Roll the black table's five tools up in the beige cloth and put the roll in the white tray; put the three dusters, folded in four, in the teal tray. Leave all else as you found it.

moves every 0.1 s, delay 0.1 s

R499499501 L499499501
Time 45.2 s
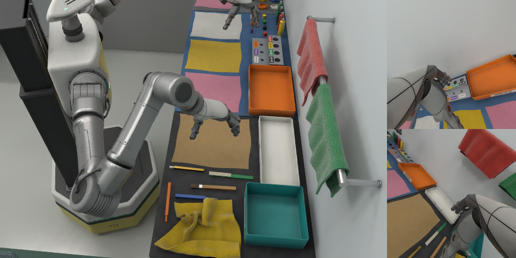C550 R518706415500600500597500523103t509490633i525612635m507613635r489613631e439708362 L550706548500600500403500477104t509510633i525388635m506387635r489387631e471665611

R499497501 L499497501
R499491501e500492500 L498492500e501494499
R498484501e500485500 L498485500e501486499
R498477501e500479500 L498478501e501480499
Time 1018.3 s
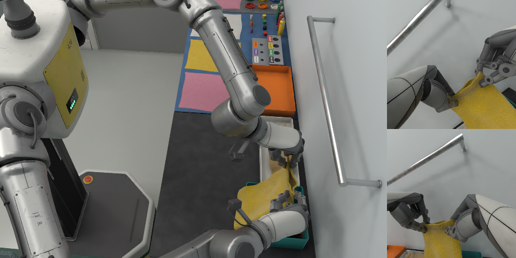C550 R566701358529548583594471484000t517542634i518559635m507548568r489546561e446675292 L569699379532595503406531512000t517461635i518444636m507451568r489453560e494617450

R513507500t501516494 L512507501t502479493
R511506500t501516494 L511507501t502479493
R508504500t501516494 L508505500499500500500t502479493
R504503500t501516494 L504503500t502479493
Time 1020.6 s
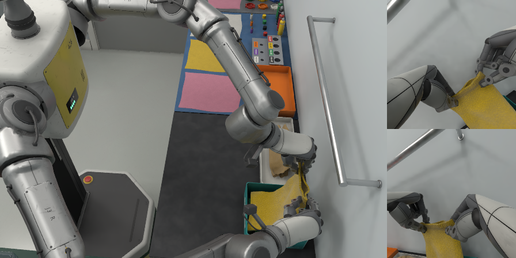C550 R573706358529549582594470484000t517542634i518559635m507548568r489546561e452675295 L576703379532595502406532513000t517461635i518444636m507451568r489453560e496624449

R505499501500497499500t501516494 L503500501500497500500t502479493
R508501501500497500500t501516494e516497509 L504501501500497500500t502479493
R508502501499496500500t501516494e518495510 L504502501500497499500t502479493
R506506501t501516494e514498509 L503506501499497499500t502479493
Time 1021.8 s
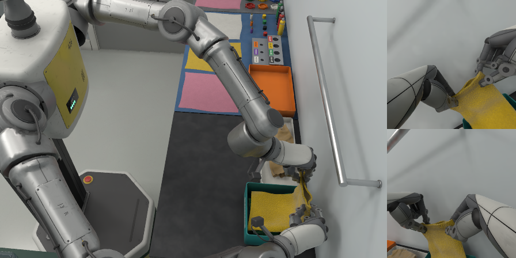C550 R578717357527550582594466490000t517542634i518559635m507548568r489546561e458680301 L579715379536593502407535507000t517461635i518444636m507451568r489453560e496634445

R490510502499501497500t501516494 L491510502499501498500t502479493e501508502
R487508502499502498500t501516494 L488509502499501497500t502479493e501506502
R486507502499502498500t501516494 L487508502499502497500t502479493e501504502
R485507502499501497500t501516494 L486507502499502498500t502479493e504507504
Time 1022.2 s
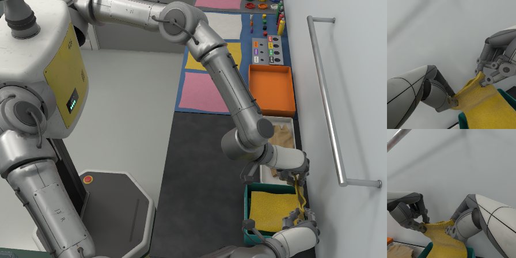C550 R574722358530551581592463488000t517542634i518559635m507548568r489546561e451689300 L576721379539592499408539508000t517461635i518444636m507451568r489453560e496635445

R485506502500501497500t501516494 L485507502499501498500t502479493e502505503
R485506502500502498500t501516494 L485507502500501498500t502479493e500504499
R484506502499501498500t501516494 L485506502500501497500t502480493
R484507502499501497500t501516494 L485506502500501497500t502480493
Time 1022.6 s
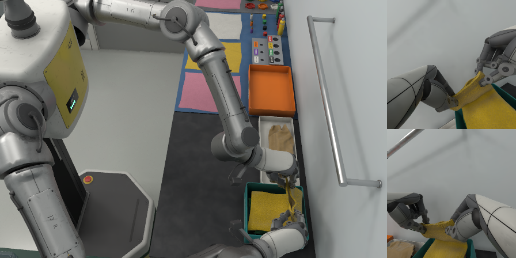C550 R568725358534550579591460487000t517542634i518559635m507548568r489546561e444696299 L570724379542591497410542510000t517461635i518444636m507451568r489453560e497634446

R485507502498502497500t501516494 L485507502500501498500t502480493
R485507502497502498500t501516494 L486507502500501498500t502480493
R486507502497502498500t501516494 L487507502500501498500t502480493
R487508503498502498500t501516494 L488507502500500498500t502480493
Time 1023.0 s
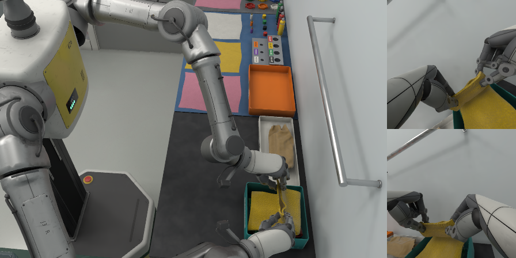C550 R562729358538552576589456486000t517542634i518559635m507548568r489546561e437703300 L565727380545589496412545511000t517461635i518444636m507451568r489453560e496634444

R488508503498502498500t501516494 L488508502500500498500t502480493e501510499
R490507501498501499500t501515494 L490507501t502480493e503512502
R491506502498500499500t501515494 L491507501500500499500t502480493e503512503
R493504502498500499500t501515494 L493505501500500499500t502480493e501509500
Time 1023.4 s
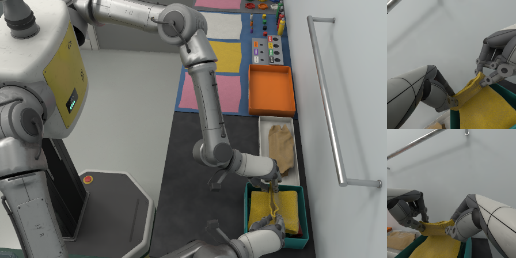C550 R558732358541554574587454486000t517542634i518559635m507548568r489546561e432708301 L561731380547588496413547512000t517461635i518444636m507451568r489453560e496637445

R495502501t501516495 L495502502t502480493e501507499
Rt501516495 Lt502480493
R499499501t501516495 Lt502480493
Rt501515494 Lt502480493
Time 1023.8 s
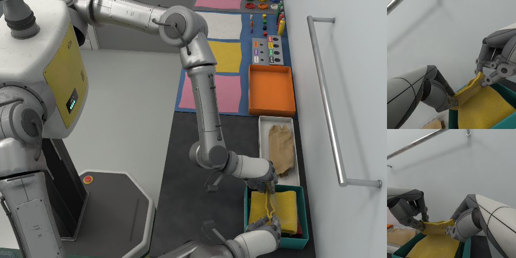C550 R556734358541554573587453486000t517542634i517559635m507548568r489546561e431709301 L559732380548588496413548512000t517461635i518444636m507451568r489453560e497638445

R499499501t501515494 L499499501t502480493
Rt501515494 Lt502480493
Rt501515494 L499499501t502480493
Rt501515494 Lt502480493
R499498500t501515494 Lt502480493
Rt501516494 Lt502480493
Rt501516494 Lt502480493
Rt501516494 Lt502480493
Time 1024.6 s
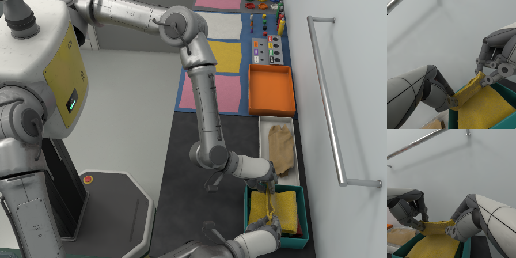C550 R556733358541554573587453486000t517542634i518559635m507548568r489546561e431709301 L559732380548588496413548512000t517461635i518444636m507451568r489453560e497638445

Rt501516494 Lt502480493
Rt501516494 Lt502480493
R498499501500501500500t501516494 Lt502480493
R497500502t501516494 L498500502500501499500t502480493
R494500503499502500500t501516494 L496500502500503500500t502480493
R492501503499503500500t501516494 L495501503500504500500t502480493
R491501503500504500500t501516494 L495501503500504500500t502480493
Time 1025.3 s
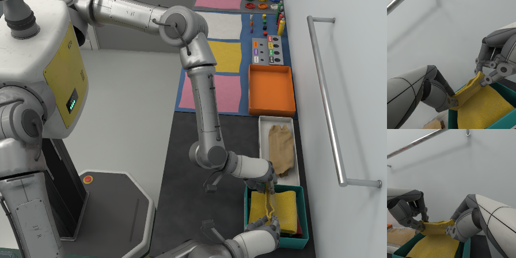C550 R555734358543555572587453484000t517542634i518559635m507548568r489546561e428712302 L559732380548588495413548514000t517461635i518444636m507451568r489453560e497637445

R492501503501504500500t501516494 L495501503500503500500t502480493
R494500502500503499500t501516494 L496500502500502500500t502480493
Rt501516494 Lt502480493
R499499501t501516494 Lt502480493
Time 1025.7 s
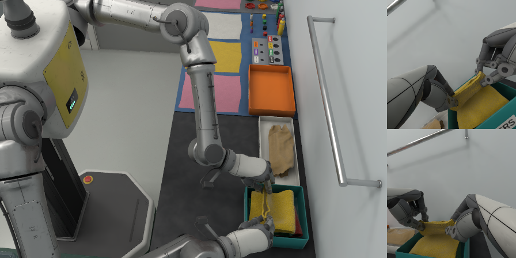C550 R553735359546554570586453480000t517542634i518559635m507548568r489546561e424717305 L557733381547588493414548518000t517461635i518444636m507451568r489453560e497637446

Rt501516494 Lt502480493
Rt501516494 Lt502480493
Rt501516494 Lt502480493
Rt501516494 Lt502480493
Rt501516494 Lt502480493
Rt501512496i503486495m500500501r500500501 Lt502483494i503516494m500500501r500501501
Rt500502498i501497498m500500502r500498505 Lt500494497i500503498m500501506r500502505
Rt499492500i499508500m500499507r500498509 Lt499505499i498490500m500502509r500503508
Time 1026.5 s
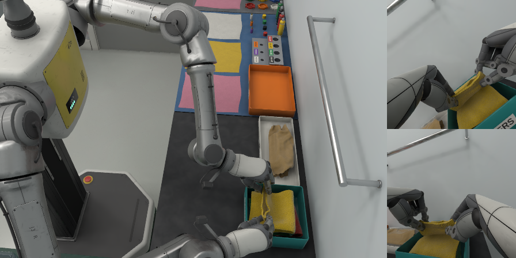C550 R553735359546554570586453480000t517542634i518559635m507548568r489546561e424717305 L557733380547588493414548518000t517461635i519443636m507451568r489454561e497637446

Rt498489501i498511500m499499510r500500507 Lt498509499i497486499m500500507r500500507
Rt498489501i498512500r500499506 Lt498510500i498485499m500499505r500501506
Rt499494501i499506501m500500505 Lt499506500i499491500m500500502r500501504
Rt500498500m500500502 Li500498500m500500502
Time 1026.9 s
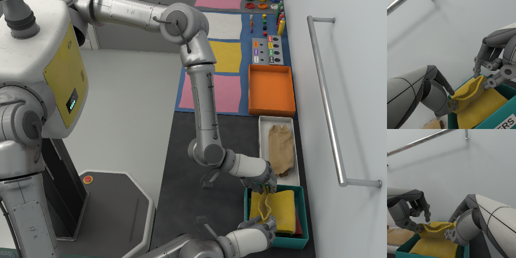C550 R553735359546554570586453480012t515531634i517570635m507547578r489544570e424717305 L557733380547588493414548518013t515469634i516429635m507452577r489456570e497637446

Rm500500502 Lt500499500m500500502
Rt500501500 Lm500500502
Ri500499499
Lm500501501
hold
Rt500499500i500501500 Lt500501500i500499500
R498498501
R498497501500500501500 L498497501
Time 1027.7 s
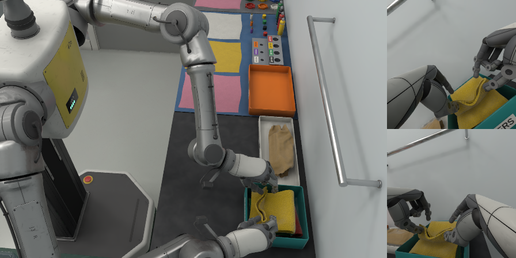C550 R553735359546554570586453480013t515530634i517571635m507547580r489543571e424717305 L557733380547588493414548518013t515470634i517428635m507453580r489457571e497637446

R498494500 L498494502
R497490500499500502500 L498490503500500501500
R497487500498501502500 L497487503500500502500
R496484500498500502500 L496485503500499503500
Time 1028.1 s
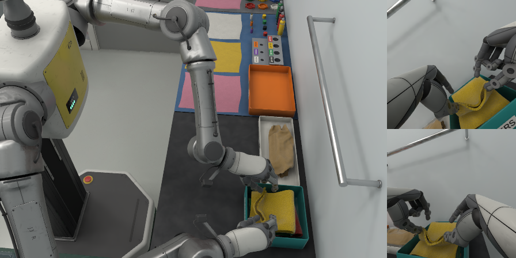C550 R552732359545556569587455480013t515530634i517571635m507547580r489543571e424714303 L556730381546588493413547518013t515470634i517428635m507453580r489457571e497633447

R496484499498500503500 L496485504500499503500
R496484499497500504500 L496484504499499504500
R496483499496500505500 L496484506497499506500
R496483498495499507500 L496484508496499509500
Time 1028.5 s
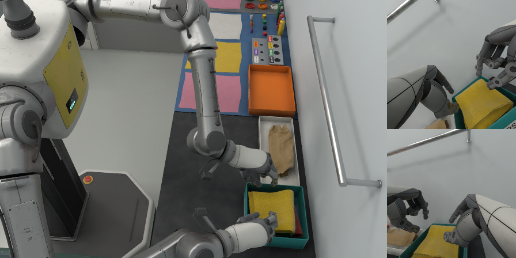C550 R550726358542561567589459482013t515530634i517571635m507547580r489543571e425706297 L555724382541591492410541516013t515470634i517428635m507453580r489457571e498627451

R496482498494499509500 L496483510495500511500
R495482497493499510500 L496483510493500513500
R495481497492499511500 L495484511493499513500
R496481496492499511500 L495484511493499513500
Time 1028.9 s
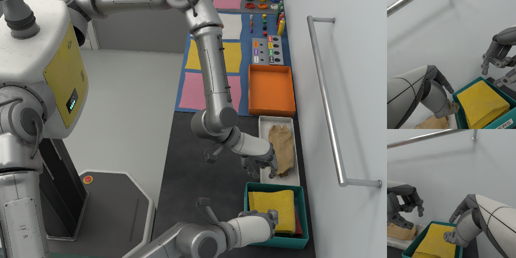C550 R549719356532573561594470486013t515530634i517571635m507547580r489543571e430686289 L552718386525596484404527512013t515470634i517428635m507453580r489457571e501621462

R496482496492499511500 L495484511493500514500
R495482496492499511500 L494484511492500514500
R495482497493499510500 L495485511492500513500
R496484497494499509500 L495486510493500512500
